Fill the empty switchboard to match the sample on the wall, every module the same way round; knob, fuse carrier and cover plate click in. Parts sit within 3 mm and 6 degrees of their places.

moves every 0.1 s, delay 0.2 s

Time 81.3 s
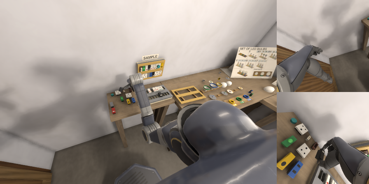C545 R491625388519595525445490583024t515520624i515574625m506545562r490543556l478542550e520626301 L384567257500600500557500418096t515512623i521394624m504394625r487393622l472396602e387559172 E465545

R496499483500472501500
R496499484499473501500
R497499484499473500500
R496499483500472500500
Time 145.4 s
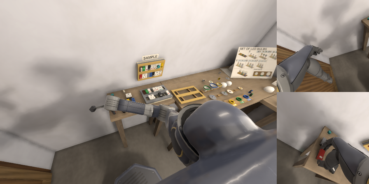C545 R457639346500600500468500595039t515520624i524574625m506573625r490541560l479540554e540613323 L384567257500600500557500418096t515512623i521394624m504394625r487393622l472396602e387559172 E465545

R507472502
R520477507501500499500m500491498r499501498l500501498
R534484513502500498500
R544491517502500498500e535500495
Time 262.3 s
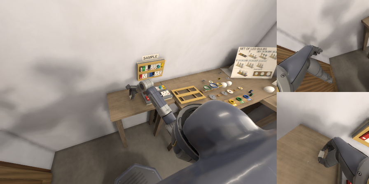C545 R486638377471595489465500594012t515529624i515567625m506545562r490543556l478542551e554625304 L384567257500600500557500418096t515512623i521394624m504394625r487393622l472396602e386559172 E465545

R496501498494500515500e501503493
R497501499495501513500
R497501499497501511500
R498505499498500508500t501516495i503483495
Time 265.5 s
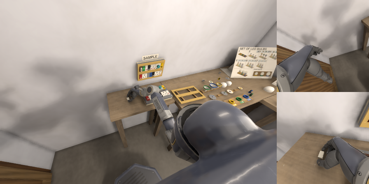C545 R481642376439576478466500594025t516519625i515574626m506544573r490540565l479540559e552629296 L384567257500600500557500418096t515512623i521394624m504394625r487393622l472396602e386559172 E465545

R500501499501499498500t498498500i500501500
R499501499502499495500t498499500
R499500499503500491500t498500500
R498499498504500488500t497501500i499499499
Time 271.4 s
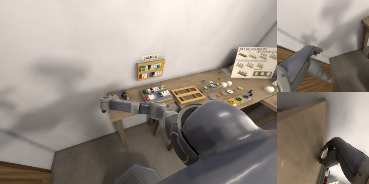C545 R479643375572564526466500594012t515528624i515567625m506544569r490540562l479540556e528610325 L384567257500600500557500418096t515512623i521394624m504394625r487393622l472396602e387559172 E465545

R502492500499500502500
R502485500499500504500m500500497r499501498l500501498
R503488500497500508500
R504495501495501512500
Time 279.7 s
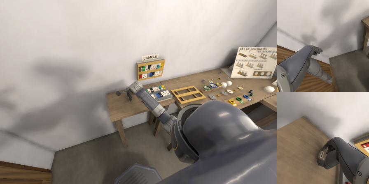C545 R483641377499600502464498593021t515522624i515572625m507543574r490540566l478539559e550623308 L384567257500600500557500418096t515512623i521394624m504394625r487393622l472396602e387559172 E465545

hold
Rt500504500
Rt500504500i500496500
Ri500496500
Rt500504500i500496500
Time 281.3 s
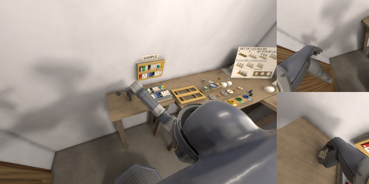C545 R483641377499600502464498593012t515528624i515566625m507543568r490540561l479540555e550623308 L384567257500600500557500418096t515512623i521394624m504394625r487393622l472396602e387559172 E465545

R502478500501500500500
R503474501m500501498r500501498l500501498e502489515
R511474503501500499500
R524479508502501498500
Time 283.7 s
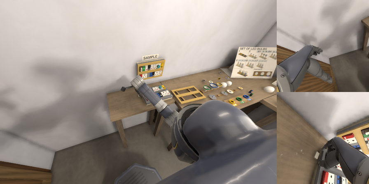C545 R503634385524597505481500598023t515520625i515573626m506544574r490540566l479539560e553619314 L384567257500600500557500418096t515512623i521394624m504394625r487393622l472396602e387559172 E465545

hold
R501505499500499500500
R501510499500498500500
R501512499
R501511499
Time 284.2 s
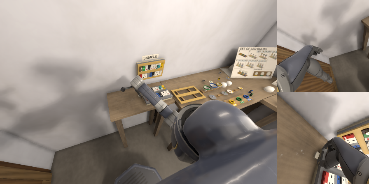C545 R503635385524597505480500598023t515520625i515573626m506544574r490540566l479539560e553619313 L384567257500600500557500418096t515512623i521394624m504394625r487393622l472396602e387559172 E465545

R501509499
R501507500
R500505500
R501503499
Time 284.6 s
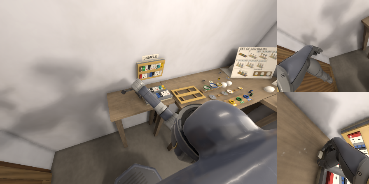C545 R503640384524597505479500598023t515520625i515573626m506544574r490540566l479539560e553621311 L384567257500600500557500418096t515512623i521394624m504394625r487393622l472396602e386559172 E465545

hold
hold
hold
Rt500506500i500494500
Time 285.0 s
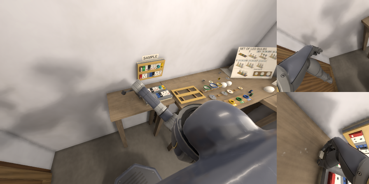C545 R503642385524597506479499598023t515521624i515573626m506544574r490540566l479539560e553621310 L384567257500600500557500418096t515512623i521394624m504394625r487393622l472396602e387559172 E465545

hold
Ri500494500
Rt500505500i500493500
Rt500505500i500493500
Rt500505500i500492500
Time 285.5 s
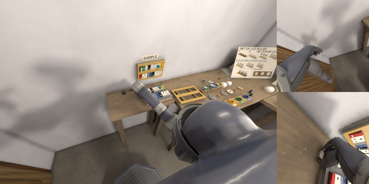C545 R503642385524597506479499598016t515526625i515569626m506543574r490540566l479539560e553621310 L384567257500600500557500418096t515512623i521394624m504394625r487393622l472396602e387559172 E465545

R501502499t501504499i501493498
Rt501510497i502487496m500500498r500501498l500500498
R501502499t502516495i503482494m500500497r500500497
Rt502518494i503482494l501500497
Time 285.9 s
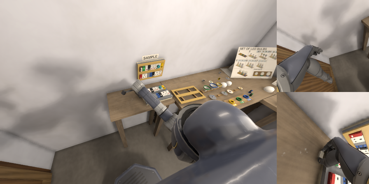C545 R503641385524597506479499598013t514527625i515567627m506543574r490540566l479539560e553621310 L384567257500600500557500418096t515512623i521394624m504394625r487393622l472396602e387559172 E465545

Rt502519494i503482494m500500497r500500497
Rm500500497r500500497l501501497
Rt502518495m500500497r500500497
hold
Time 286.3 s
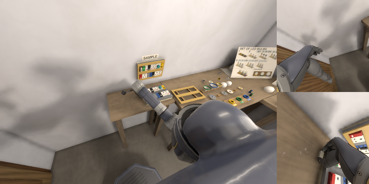C545 R503642385524597506479499598012t515528624i515565626m506544570r490540562l479539557e553621310 L384567257500600500557500418096t515512623i521394624m504394625r487393622l472396602e386559172 E465545

Rm500500497r500500497l500500498
R499500498
R496496497499499500500
R490495495m500500497r499501498l500501498e498495507
R483496493500498500500t502513497i502487496e495496508
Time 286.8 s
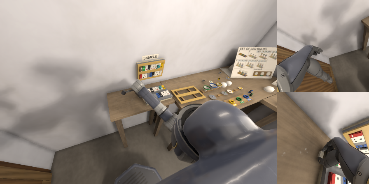C545 R503642384524597506479499598012t515528624i515565626m506544567r491540559l479540553e553621310 L384567257500600500557500418096t515512623i521394624m504394625r487393622l472396602e386559172 E465545

R478498491500497500500t501508498i501491498e492498507
R477499491500497501500t501509498m500501499r500502499l500501499e490498506
R478499491500497501500e490497505
R478500490500497500500e489497506
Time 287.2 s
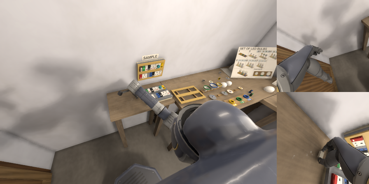C545 R496640382524597506476500597012t515527624i515565626m506544564r490541557l479541552e551620313 L384567257500600500557500418096t515512623i521394624m504394625r487393622l472396602e386559172 E465545

R479500491500498500500
R481500492500498500500
R486501494500498500500
R493503496
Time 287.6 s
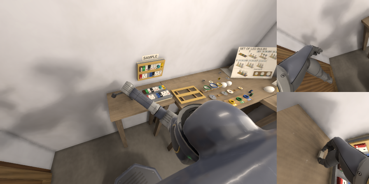C545 R486640378523597507472500596013t515527624i515566626m506545563r490542556l478542551e546619315 L384567257500600500557500418096t515512623i521394624m504394625r487393622l472396602e387559172 E465545

R498504498
hold
hold
hold
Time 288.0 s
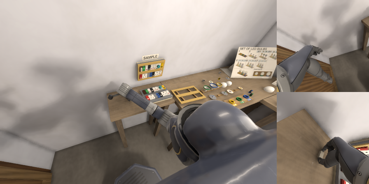C545 R481641376523597507470500595013t515527624i515566626m506545563r490542556l478542551e544619315 L384567257500600500557500418096t515512623i521394624m504394625r487393622l472396602e387559172 E465545

Rt501505499i501495499
Rt500501500i500501500
Rt500499500i500502500
Rt500497500i500503500
Rt500496500i500504500
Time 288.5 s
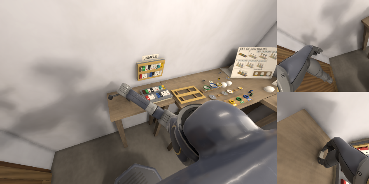C545 R481641376523597507470500596014t515526625i515566626m506545563r490542556l478542551e544619316 L384567257500600500557500418096t515512623i521394624m504394625r487393622l472396602e387559172 E465545

Rt500492500i500509500m500500502r500499502l500499501
Rt500490500i500511500m500499505r500499504l500499503
Rt500491500i500511500m500498508l500499503
Rt500496500m500499507r500499507l501498506
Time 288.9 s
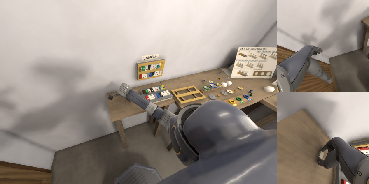C545 R481642376523597507470500595022t515521625i515571626m506545564r490542557l478541552e544619316 L384567257500600500557500418096t515512623i521394624m504394625r487393622l472396602e387559172 E465545

Rt500501500m500500506r500499505l500500503
Rt500503500i501500500r500499505l501499505
Rt501508499i501495499r500500502l500500502
Rt501514498i501488498m500500498r500500499l501500500
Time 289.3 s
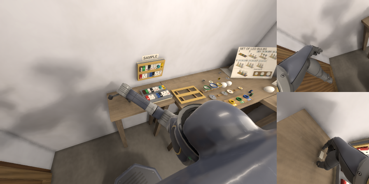C545 R481642376523597507470500595031t515515625i515579625m506543573r490540564l478540557e544619316 L384567257500600500557500418096t515512623i521394624m504394625r487393622l472396602e387559172 E465545

Rt502518497i502482497m500500497r500500497l501500497
R501500500i501486498m500500497
Rt500491502i499507502m500500502r500500502l500500502
Rt499488502i498510502m500500502r500500502l500500502
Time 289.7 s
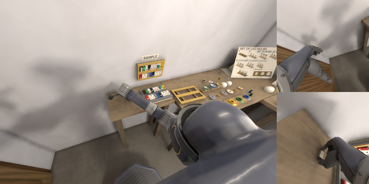C545 R481642376523597507470500595012t516528623i516567624m506543571r490540563l479540557e544619315 L384567257500600500557500418096t515512623i521394624m504394625r487393622l472396602e387559172 E465545

Rt499487501i498511501
Rt499490500i499508500m500500502r500500501l500500501
Rt500494500
R501498500500500502500m500500501
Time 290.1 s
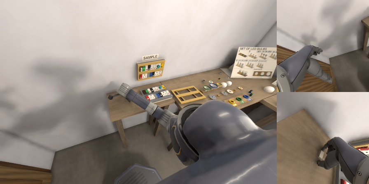C545 R481642376523597507470500595028t515517625i514576626m506543573r490540565l479539558e544619316 L384567257500600500557500418096t515512623i521394624m504394625r487393622l472396602e387559172 E465545

R502496500499500505500t500501500
R502494500498500507500t501504500i501498500
R502493500497500508500t501505500i501496500
R503494500497500510500
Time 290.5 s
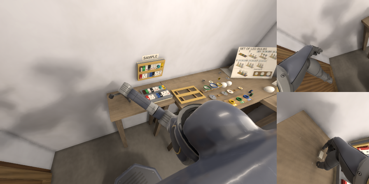C545 R481641376519598506470500596033t514514625i514580625m506543574r490540566l479539559e545619315 L384567257500600500557500418096t515512623i521394624m504394625r487393622l472396602e387559172 E465545

R504496501497500511500t500502500
R504498501496500513500
R505500501495500515500
R505501501495500516500
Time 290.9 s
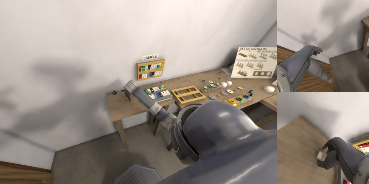C545 R482639377503600501470500595027t515518625i515576625m506543574r490540566l479539559e547621312 L384567257500600500557500418096t515512623i521394624m504394625r487393622l472396602e387559172 E465545

R504501502495500516500
R504500502495500516500e507505488
R505500502496500516500e507505488
R505501502496500516500
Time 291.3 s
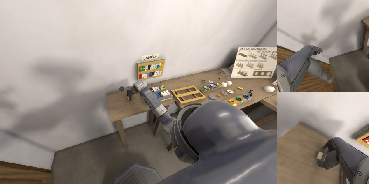C545 R482639377479597493470500595027t515518625i515576625m506543574r490540566l479539559e549625306 L384567257500600500557500418096t515512623i521394624m504394625r487393622l472396602e386559172 E465545

R505502502495500516500
R505502501495500515500
R504501501496500514500
R504501501496500512500
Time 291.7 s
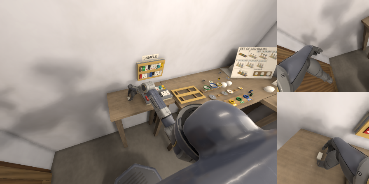C545 R483639378456589486470500595027t515518625i515576625m506543574r490540566l479539559e551627300 L384567257500600500557500418096t515512623i521394624m504394625r487393622l472396602e386559172 E465545

R503501501497500510500
R503501501498500508500
R502500500498500505500
hold
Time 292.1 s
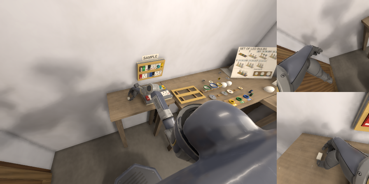C545 R484640378442580482470500595027t515518625i515576625m506543574r490540566l479539559e551629297 L384567257500600500557500418096t515512623i521394624m504394625r487393622l472396602e386559172 E465545

R501499499500500501500
hold
hold
R500500499
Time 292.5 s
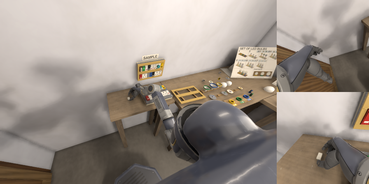C545 R484640378438576481470500595027t515518625i515576625m506543574r490540566l479539559e551629296 L384567257500600500557500418096t515512623i521394624m504394625r487393622l472396602e386559172 E465545

R498502497500501500500
R497504495500502500500
R498505496
R499505497
R500504499
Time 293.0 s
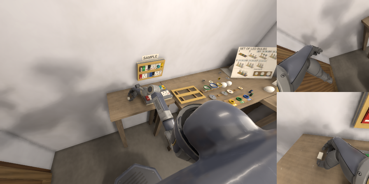C545 R483641377438576482472500596027t515518625i515576625m506543574r490540566l479539559e551630294 L384567257500600500557500418096t515512623i521394624m504394625r487393622l472396602e386559172 E465545

hold
R501502499
hold
hold
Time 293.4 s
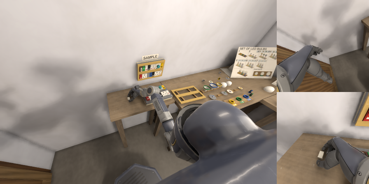C545 R483642377438576482472500596027t516518625i515576625m506543574r490540566l479539559e550630293 L384567258500600500557500418096t515512623i521394624m504394625r487393622l472396602e386559172 E465545

Rt498504500i499496500
Rt499505500
Ri500495500
Rt499505500i500495500
Rt499505500i500494500
Rt499505500i500495500
Rt499506500i500494500
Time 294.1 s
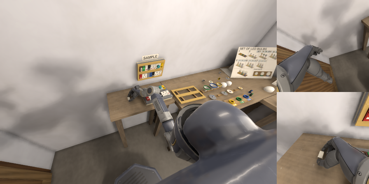C545 R483642377438576482472500596021t516522625i515572626m506543574r490540566l479539559e550630293 L384567258500600500557500418096t515512623i521394624m504394625r487393622l472396602e386559172 E465545

Rt499506500i500494500
Rt498506499i500494499
Rt498504499
Rt499510497i501489497m500500498r500500498l500500499
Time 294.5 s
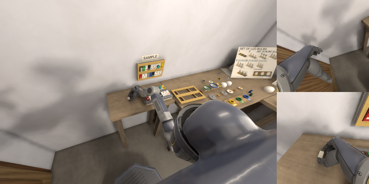C545 R483642377438576482472499596014t517527625i515568626m506543574r490540566l479539559e550630293 L384567258500600500557500418096t515512623i521394624m504394625r487393622l472396602e386559172 E465545

Rt500516495i502484495m500500497r500500497l500500497
Rt500519494i502482494m500500497l501500497
Ri502482494m500500497r500500497
Rm500500497r500500497l501501498
Ri503482495m500500497l500500498
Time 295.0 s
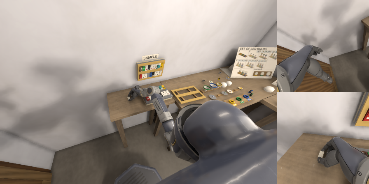C545 R483642377438576482472499596011t516529624i515566625m506543572r490540563l479539557e550630293 L384567258500600500557500418096t515512623i521394624m504394625r487393622l472396602e386559172 E465545

Rm500500497r500500497l500500498
Rm500500497r500500497l500500498
R500499499500500497500
R499497499501500495500m500500497r500501498l500501498
R499495499502500495500t501514496i502484495m500500497
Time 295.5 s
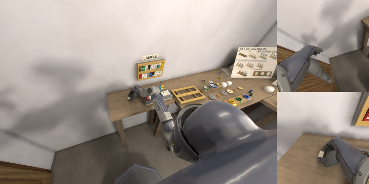C545 R483642377438576482472499596011t516529624i515566626m507544567r491540559l479540554e550630293 L384567258500600500557500418096t515512623i521394624m504394625r487393622l472396602e386559172 E465545

R499494500502500494500t500509498i501489497r499501498l500501498
R499496499502500491500t500507498i501491498m500501498r499501499l500501499
R499498498503500487500
R498498499505500484500m500501500r500502500
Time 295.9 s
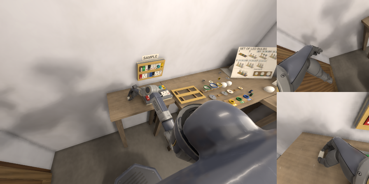C545 R482641377445582484472500596011t516529624i515566625m507544564r490541557l479541552e550630295 L384567257500600500557500418096t515512623i521394624m504394625r487393622l472396602e386559172 E465545

R498498499506500482500t501509498
R498498498506500481500e500491519
R497498498506500480500
R498498499506500481500t501510498i502490498
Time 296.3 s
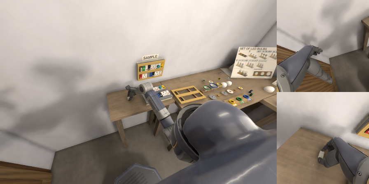C545 R482640377465593490472500596013t516528624i515566626m507545563r490542557l478542551e550628300 L384567257500600500557500418096t515512623i521394624m504394625r487393622l472396602e386559172 E465545

R497499499505500481500t501509498i502491498
R497500499505500481500i501491498
R497500498506500480500
R498500498506500480500
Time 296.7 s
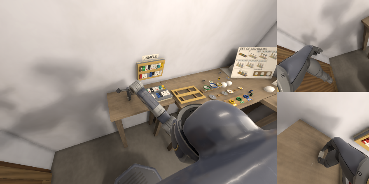C545 R482640377495600499472500596013t516528624i515566626m507545563r490543557l478542551e548623309 L384567257500600500557500418096t515512623i521394624m504394625r487393622l472396602e386559172 E465545

R498500499506500481500
R498500499505500481500
R498501498505500481500e486487516
R498501498506499481500
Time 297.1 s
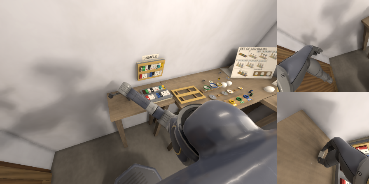C545 R482640377525597508472499596013t516528624i515566626m507545563r490543557l478542551e543619316 L384567257500600500557500418096t515512623i521394624m504394625r487393622l472396602e387559172 E465545

R498501499506499481500i501490498
R498502499505500482500i501491498
R498502499504500484500
R499501499504500487500
